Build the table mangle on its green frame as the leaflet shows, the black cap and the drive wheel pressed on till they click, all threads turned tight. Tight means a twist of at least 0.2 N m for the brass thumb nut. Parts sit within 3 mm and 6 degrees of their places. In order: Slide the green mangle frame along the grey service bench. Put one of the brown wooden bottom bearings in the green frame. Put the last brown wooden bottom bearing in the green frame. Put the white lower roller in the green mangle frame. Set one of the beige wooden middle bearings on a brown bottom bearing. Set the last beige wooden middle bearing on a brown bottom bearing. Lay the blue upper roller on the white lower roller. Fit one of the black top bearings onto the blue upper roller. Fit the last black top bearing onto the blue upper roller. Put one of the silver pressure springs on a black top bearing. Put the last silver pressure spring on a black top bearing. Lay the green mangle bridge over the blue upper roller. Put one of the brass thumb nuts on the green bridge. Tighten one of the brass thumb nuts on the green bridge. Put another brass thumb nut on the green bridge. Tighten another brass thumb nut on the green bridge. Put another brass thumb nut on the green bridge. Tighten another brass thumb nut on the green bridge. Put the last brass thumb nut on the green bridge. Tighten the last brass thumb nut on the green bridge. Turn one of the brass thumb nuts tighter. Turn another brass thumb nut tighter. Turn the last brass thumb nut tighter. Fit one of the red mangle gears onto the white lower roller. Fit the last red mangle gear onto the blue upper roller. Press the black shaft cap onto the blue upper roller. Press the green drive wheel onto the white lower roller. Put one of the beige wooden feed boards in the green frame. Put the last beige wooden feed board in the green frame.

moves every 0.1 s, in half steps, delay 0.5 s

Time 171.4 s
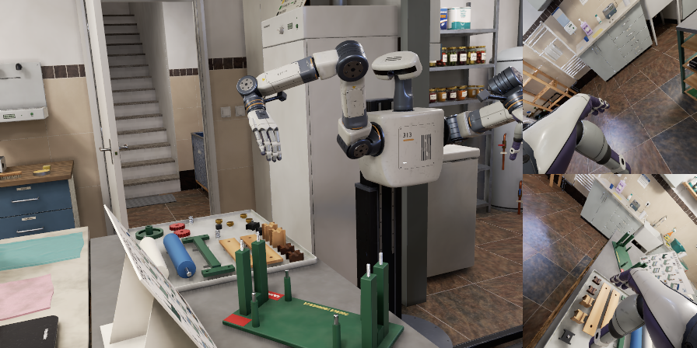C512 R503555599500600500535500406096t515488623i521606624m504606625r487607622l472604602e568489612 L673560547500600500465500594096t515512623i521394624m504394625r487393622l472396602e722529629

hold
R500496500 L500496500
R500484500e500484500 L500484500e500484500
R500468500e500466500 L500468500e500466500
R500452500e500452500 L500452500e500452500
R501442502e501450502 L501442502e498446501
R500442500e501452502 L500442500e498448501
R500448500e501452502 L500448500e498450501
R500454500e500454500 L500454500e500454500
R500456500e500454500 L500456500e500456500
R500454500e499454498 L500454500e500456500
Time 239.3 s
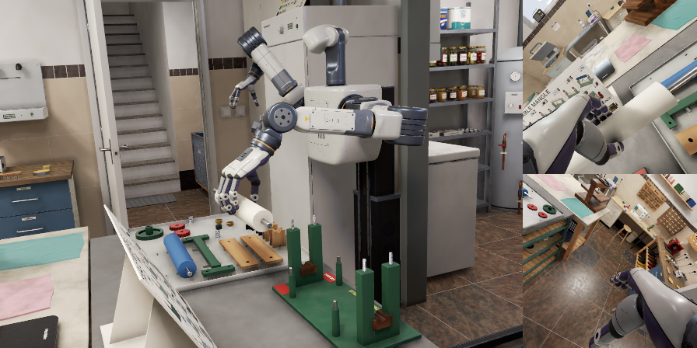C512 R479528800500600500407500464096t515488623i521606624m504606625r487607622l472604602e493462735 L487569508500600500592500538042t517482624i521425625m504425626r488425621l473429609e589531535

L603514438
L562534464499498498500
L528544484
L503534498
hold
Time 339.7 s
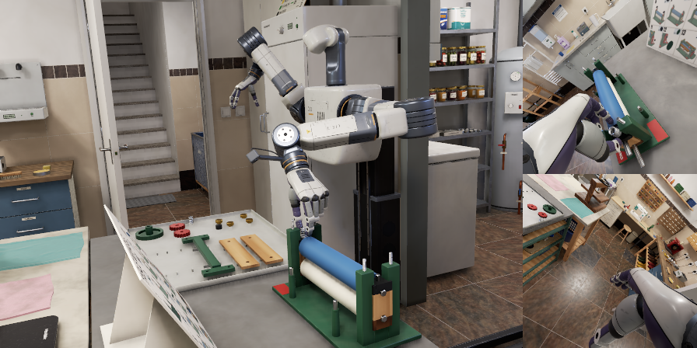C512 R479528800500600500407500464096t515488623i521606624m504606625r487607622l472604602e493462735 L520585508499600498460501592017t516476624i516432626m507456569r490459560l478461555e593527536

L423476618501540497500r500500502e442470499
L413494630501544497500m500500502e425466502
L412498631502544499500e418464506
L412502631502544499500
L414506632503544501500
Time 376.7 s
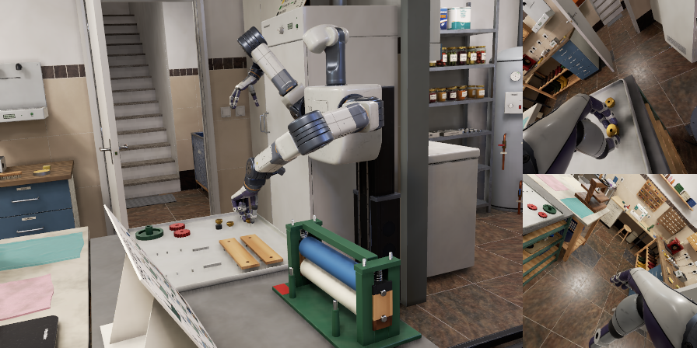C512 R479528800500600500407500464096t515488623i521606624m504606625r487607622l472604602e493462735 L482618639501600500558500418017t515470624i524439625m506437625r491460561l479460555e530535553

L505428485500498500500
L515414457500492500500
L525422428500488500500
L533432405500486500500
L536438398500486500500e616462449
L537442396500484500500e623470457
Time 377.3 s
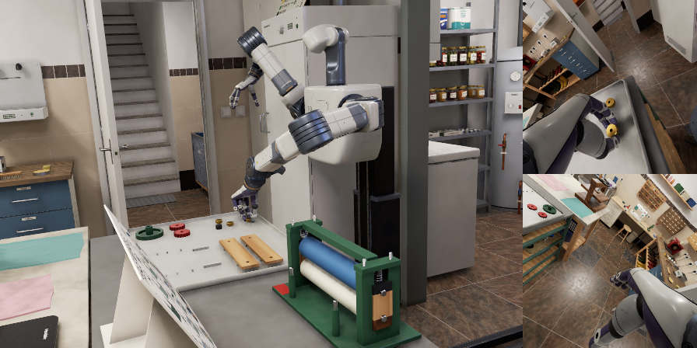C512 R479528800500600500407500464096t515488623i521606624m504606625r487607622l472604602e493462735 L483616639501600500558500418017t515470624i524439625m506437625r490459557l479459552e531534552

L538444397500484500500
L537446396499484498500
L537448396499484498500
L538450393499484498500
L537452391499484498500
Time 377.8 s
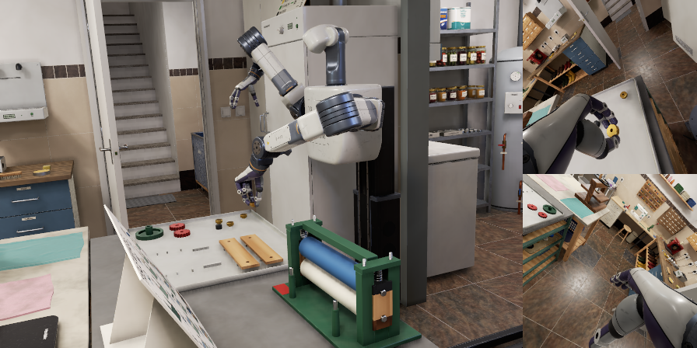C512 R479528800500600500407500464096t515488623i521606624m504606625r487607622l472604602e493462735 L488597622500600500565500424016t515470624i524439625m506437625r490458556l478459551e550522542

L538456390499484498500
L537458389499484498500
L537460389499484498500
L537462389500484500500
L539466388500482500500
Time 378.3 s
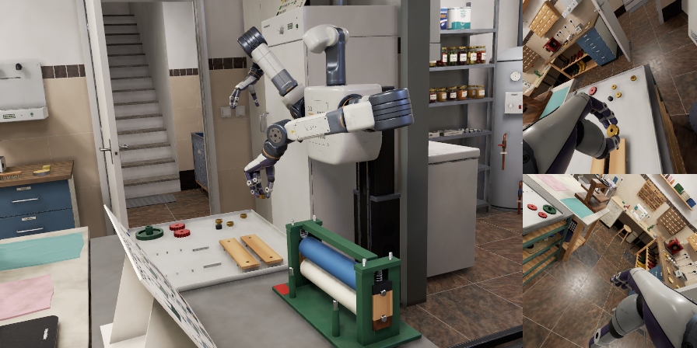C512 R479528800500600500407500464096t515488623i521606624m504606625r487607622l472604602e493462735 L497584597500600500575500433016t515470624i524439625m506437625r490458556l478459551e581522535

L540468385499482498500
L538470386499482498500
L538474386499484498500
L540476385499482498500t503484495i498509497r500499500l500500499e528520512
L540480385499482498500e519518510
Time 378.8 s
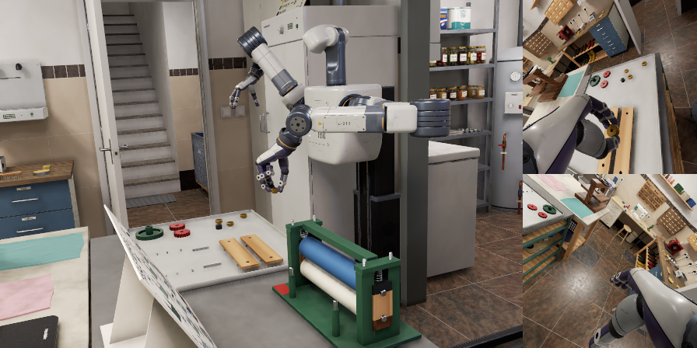C512 R479528800500600500407500464096t515488623i521606624m504606625r487607622l472604602e493462735 L506574571500600500583500444016t515470624i524439625m506437625r490458556l478459551e604529538

L540482385498482501500e511512507
L541486387500484500500e507506505
L541496387499484498500
L537508396499484498500
L524530429497488499500
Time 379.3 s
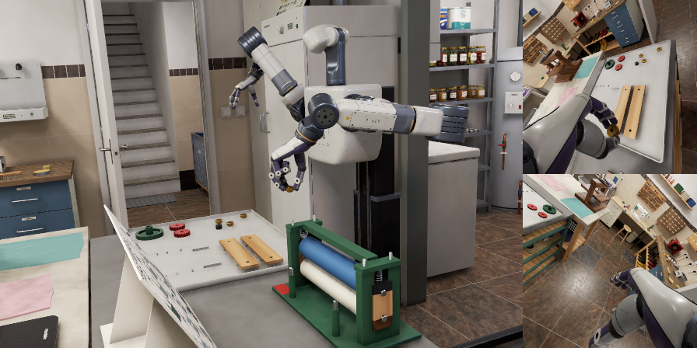C512 R479528800500600500407500464096t515488623i521606624m504606625r487607622l472604602e493462735 L516567543500600500590500456016t515470624i524439625m506437625r490458556l478459551e615533541

L511548466
L502542492
hold
Lt501484495
hold
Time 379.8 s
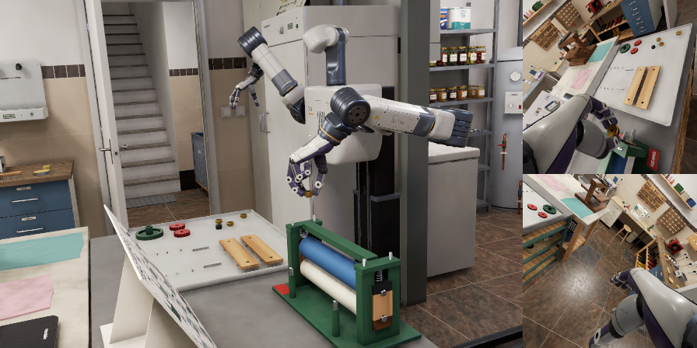C512 R480528800500600500407500464096t515488623i521606624m504606625r487607622l472604602e493462735 L525565516500600501595500469016t516470624i524439625m506438625r490457556l478459551e617535542

hold
L500502500
L500506500502500499500
L500508500
L500510500
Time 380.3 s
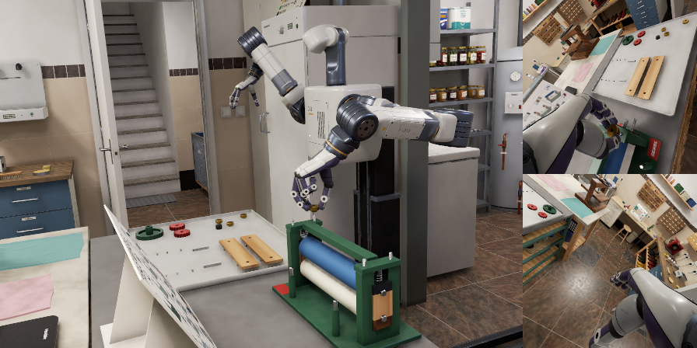C512 R479528800500600500407500464096t515488623i521606624m504606625r487607622l472604602e493462735 L527572512500600500596500472016t516470624i524439625m506438625r490457556l478459551e618536543

L500512500
L500514500
L500512500
L500512500
L500512500
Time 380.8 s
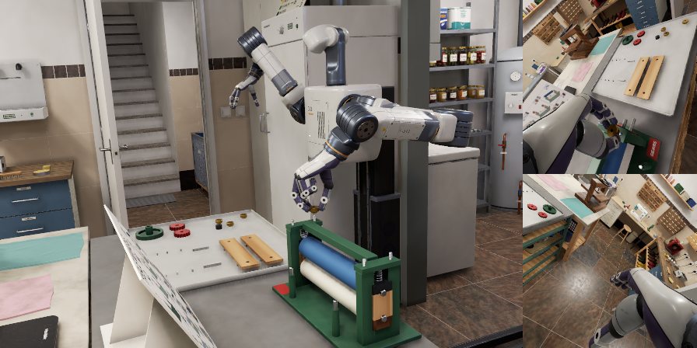C512 R479528800500600500407500464096t515488623i521606624m504606625r487607622l472604602e493462735 L527573512501600500596499472016t516470624i524439625m506438625r490457556l478459551e618536543

L500512500
Lt500484495i498510497
hold
hold
L499500498
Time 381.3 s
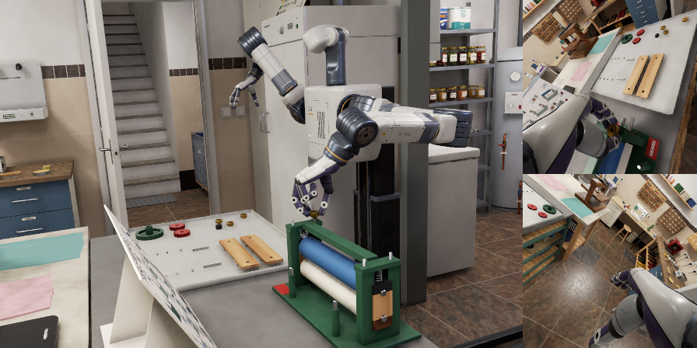C512 R479528800500600500407500464096t515488623i521606624m504606625r487607622l472604602e493462735 L527576512501600500596499472016t516470624i524439625m506438625r490457556l478459551e618536543

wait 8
Lt500491498i499505499m500504499
Lt500499500i500501500m500501500
Lt500502500i500498500m500498500
Lt500504500i500496500m500496500
hold
Lm500497500
Li500497500m500498500r500500503l500501503
Lr500501504
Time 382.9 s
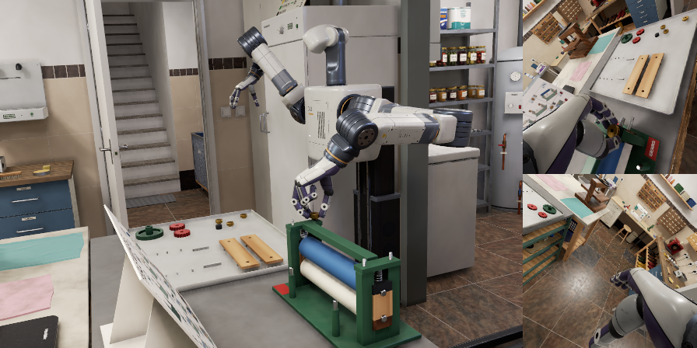C512 R479528800500600500407500464096t515488623i521606624m504606625r487607622l472604602e493462735 L526577512501600500596500472018t516471624i524439625m506438625r490457556l478459551e618536543

L495498503i499497500m500499500r500502507l501502506
L481498506l501501503
L472498500499500503500m500499500r500500503
L474498478r500500502l500500502
L491498461t499493499r500500502l501501502
L522500462t498491499l500500502
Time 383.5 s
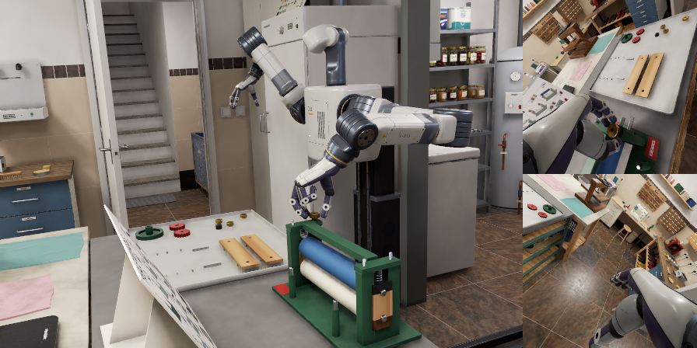C512 R479528800500600500407500464096t515488623i521606624m504606625r487607622l472604602e493462735 L526577512501600500596499472026t515475624i524434625m506433625r490458558l478459552e618536543

L544502484l500500502
L543500519t500499500r500500501
L529498543t500501500
L521502557i501504499
L505502553i501508499
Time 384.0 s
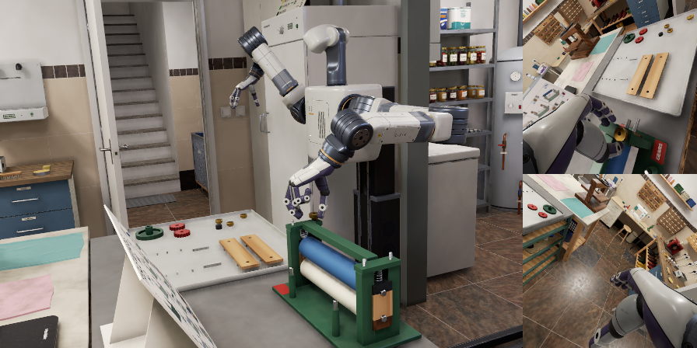C512 R480528800500600500407500464096t515488623i521606624m504606625r487607622l472604602e493462735 L523576509499600500596501472032t516478625i523432625m506432625r490459564l479461557e614533541

L477502541m501506499
L458500515i500501500m501506499
L460500482m500502500
L471502457m500500501
L481502446i500499500m500499500
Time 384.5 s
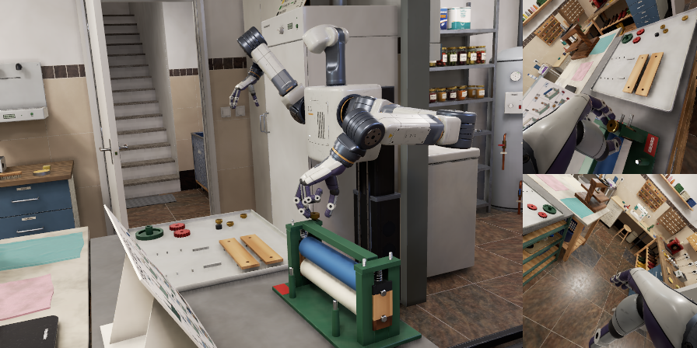C512 R479528800500600500407500464096t515488623i521606624m504606625r487607622l472604602e493462735 L529576512499600500596501472032t515474624i524429626m505426626r490459566l478461559e621537544

L496500445t492497500
L524500454t490492499
L542500481t494492499
L540500518t499498499
L529498546t501500500e537528520
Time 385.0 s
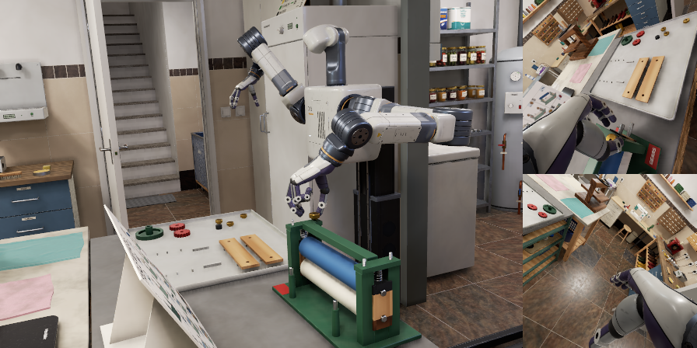C512 R479528800500600500407500464096t515488623i521606624m504606625r487607622l472604602e493462735 L523576514500600501596500472030t522477625i524432625m506432625r490459566l478461559e617535542

L522500559
L508502553i500507499
L477504541m500506499
L456502516i500501500m500506499
L458500483m500502500
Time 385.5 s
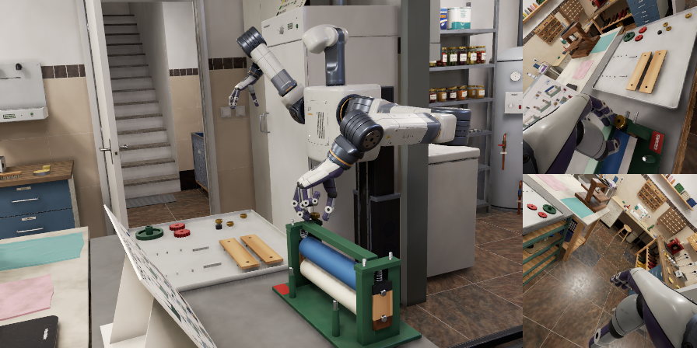C512 R479528799500600500407500464096t515488623i521606624m504606625r487607622l472604602e493462735 L528576507499600500596501472029t513474624i524428626m506432625r490459566l478461559e618535543

L471500457m500499500
L482500444m500499500
L498500444t492497499
L524500454t490492499
L541502483t494493499
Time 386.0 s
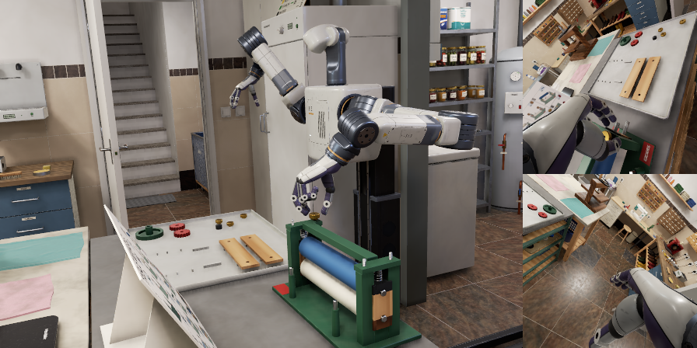C512 R480528800500600500407500464096t515488623i521606624m504606625r487607622l472604602e493462735 L526576517499600500596501472027t515475624i524432625m506432625r490459566l478461559e620537544

L539500519t499498500
L527498547t501500500
L522500559
L507502552t501501500i499506499
L478502538m500506499
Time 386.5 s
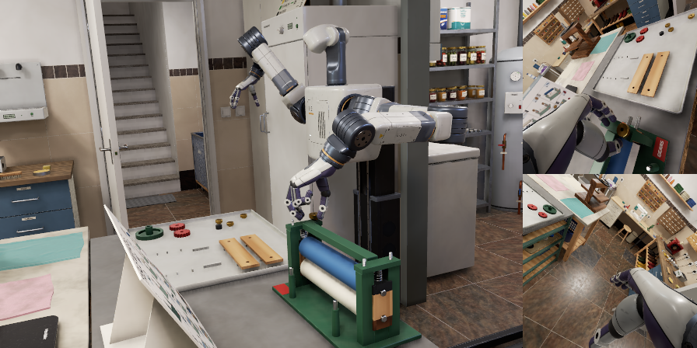C512 R480528800500600500407500464096t515488623i521606624m504606625r487607622l472604602e493462735 L524576507500600500596501472029t515476624i524432625m506431625r490459566l478461559e614533541

L460502523m500506499
L466502513m500501500
L484502505i500499500
hold
L503498501500500500500
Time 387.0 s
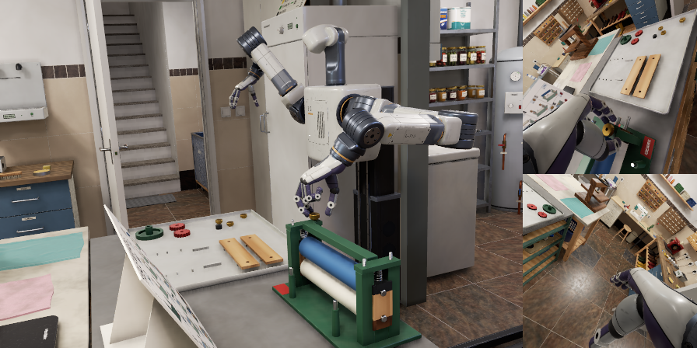C512 R479528800500600500407500464096t515488623i521606624m504606625r487607622l472604602e493462735 L530576515499600500596501472030t515474624i524432625m506427626r490459566l478461559e623538545

L501498497
L495500480
L487500461
L485502449
L486500443t495499500
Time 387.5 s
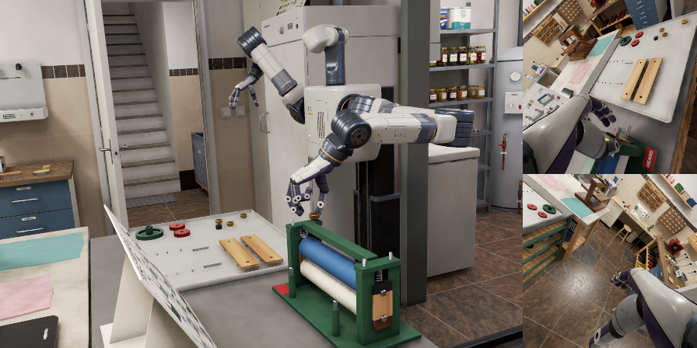C512 R479528800500600500407500464096t515488623i521606624m504606625r487607622l472604602e493462735 L524577518500600500596500472028t515475624i523432625m506432625r490459566l478461559e620536543

L510500446
L534500462t489491499
L543502498t496496499e532522516
L535500533t500499500e539528519
L523500556
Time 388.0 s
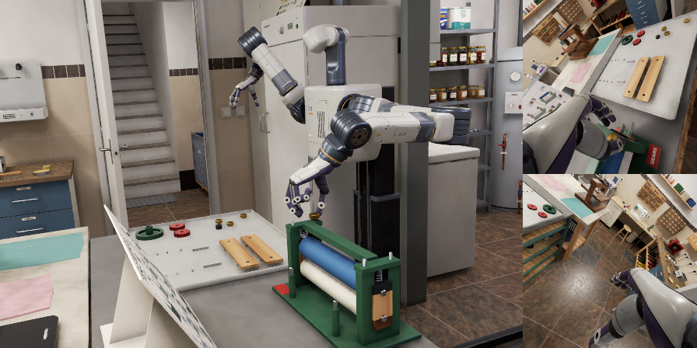C512 R480528801500600500407500464096t515488623i521606624m504606625r487607622l472604602e493462735 L523576514500600501596500472032t525478625i523431625m506432625r490459566l478461559e616534542

L518502559i501506499
L493502548i501507499
L464502530i500502500m501507498
L455500498
L464500470i500499500m500501500
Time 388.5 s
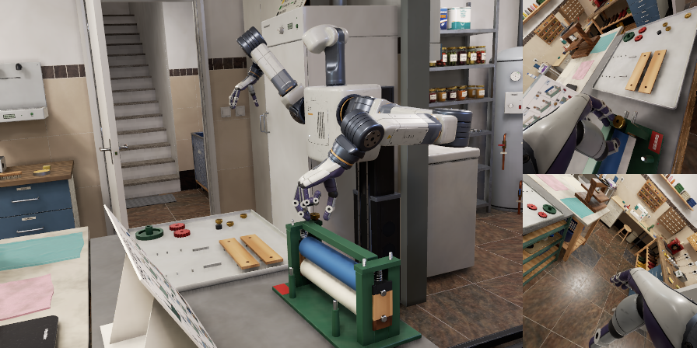C512 R479528800500600500407500464096t515488623i521606624m504606625r487607622l472604602e493462735 L528577508499600500596501472030t513474624i523426626m506432625r490459566l478461559e618536543

L477500448m500499500
L486500443
L510500448
L535500464t491490498
L544500500t498496499
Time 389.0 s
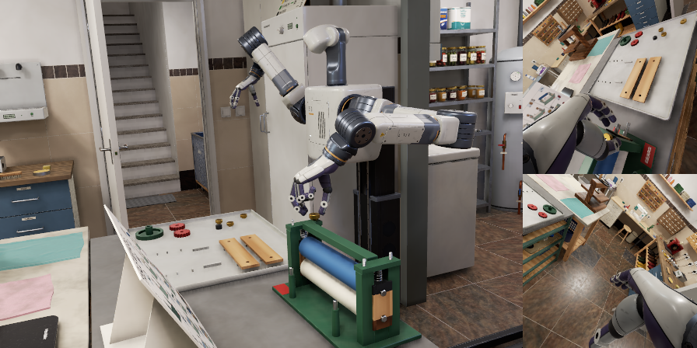C512 R480528800500600500407500464096t515488623i521606624m504606625r487607622l472604602e493462735 L525577517500600500596500472027t514474625i524432625m507433625r490459566l478461559e619536543

L535500533t500499500
L523500556t502501500
L518502559i500507499
L493502548i499506499
L463502528i500502500m500507499
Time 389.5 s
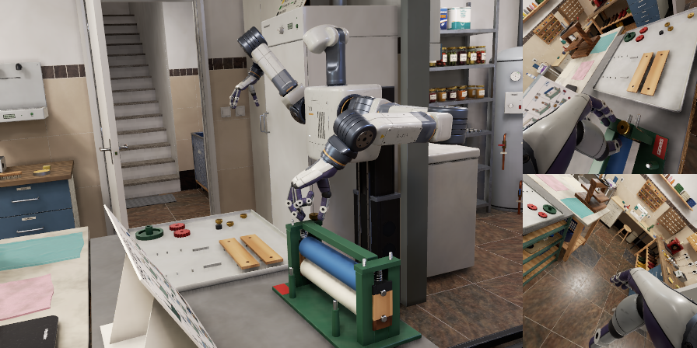C512 R479528800500600500407500464096t515488623i521606624m504606625r487607622l472604602e493462735 L525577506500600500596500472028t514475625i524432625m507432625r490459566l478461559e615534541

L454500496i500499500
L465502467m500501500
L478500450i500499500m500499500
L486500443
L510500448
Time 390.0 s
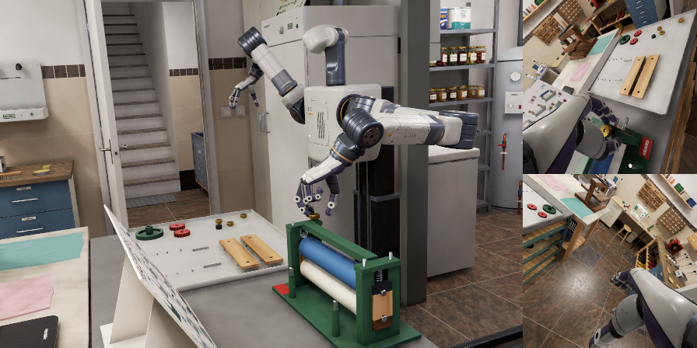C512 R479528800500600500407500464096t515488623i521606624m504606625r487607622l472604602e493462735 L530577516500600500596500472028t515474624i524432625m507430625r490459566l478461559e623538545

L535500464t490490499
L544500500t497496500e536522519
L535500533t500499500e539526519
L523500556e537528520
L518502559t501501500i500506499
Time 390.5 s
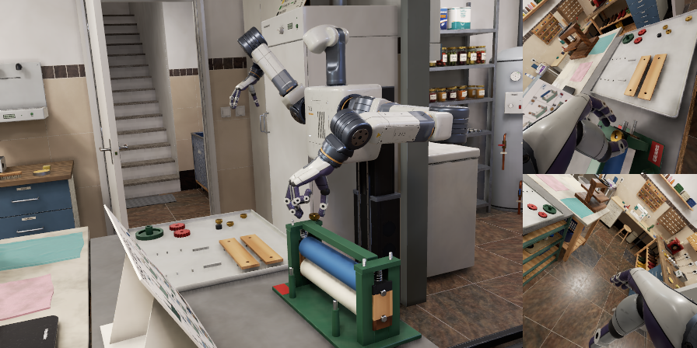C512 R480528801500600500407500464096t515488623i521606624m504606625r487607622l472604602e493462735 L523576511500600500596500472036t522482625i524432625m507432625r490459566l478461559e615533541

L493502548i500507499
L464502530i500502500m500507498
L454500496m500503499
L465500472i500499500m500501500
L484500468i500499500
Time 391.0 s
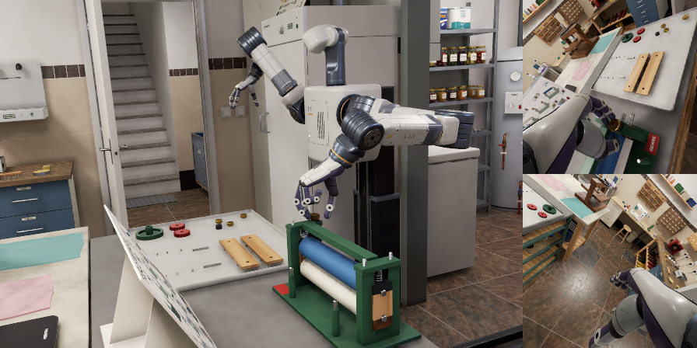C512 R479528800500600500407500464096t515488623i521606624m504606625r487607622l472604602e493462735 L529577511499600500596501472031t514474624i524427626m506429626r490459566l478461559e620537544

L494500481m500499500
Lt491496499
Lt489495499
Lt488494498
Lt488492498
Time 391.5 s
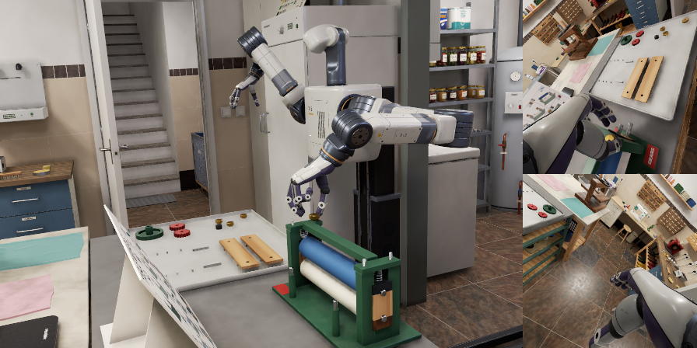C512 R479528800500600500407500464096t515488623i521606624m504606625r487607622l472604602e493462735 L524577515500600500596500472029t519476625i524432625m506432625r490459566l478461559e618536543

Lt488490498
L492500491t490487497
L487500473t492485497
L490500459t496484497
L516498463t501487498
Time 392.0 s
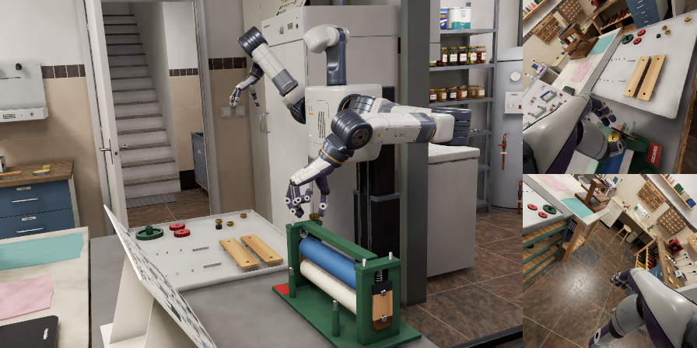C512 R480528800500600500407500464096t515488623i521606624m504606625r487607622l472604602e493462735 L524577513500600500596500472034t520481625i524432625m506431625r490459566l478461559e616535542

L545498481t505500501
L546498513t507506502
L534500538t506508502
L520502555
L510504554i500508499
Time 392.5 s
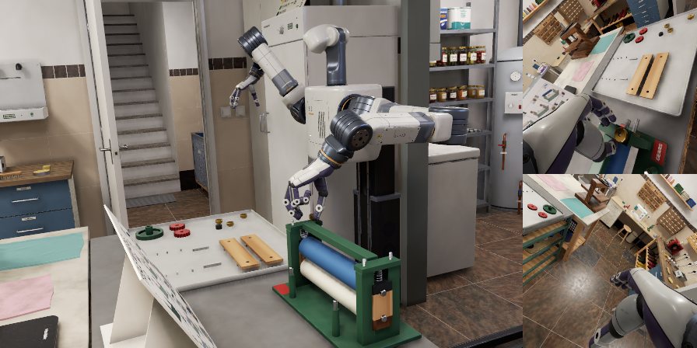C512 R480528800500600500407500464096t515488623i521606624m504606625r487607622l472604602e493462735 L522577509500600500596500472024t507470623i524432625m506431625r490459566l478461559e614533541

L484504544i500506499m501505499
L460502523i500501500m500507499
L457500490m500502500
L468502461
L480500445
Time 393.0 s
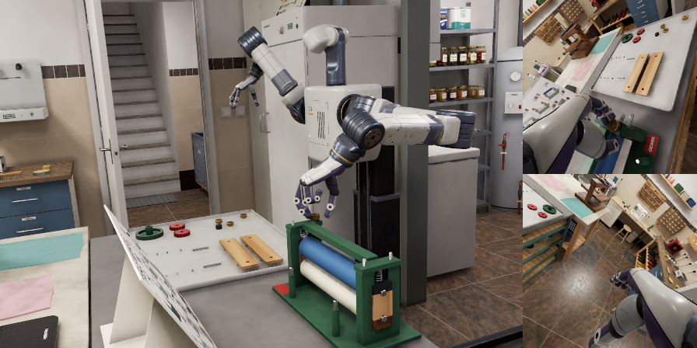C512 R479528800500600500407500464096t515488623i521606624m504606625r487607622l472604602e493462735 L529576512499600500596501472031t515474624i524428626m506427626r490459566l478461559e621537544

L492500442t494498500m500499500
L519498452t491492499
L540500477t493491498
L542500513t498498499
L530500540t500501500e540526521
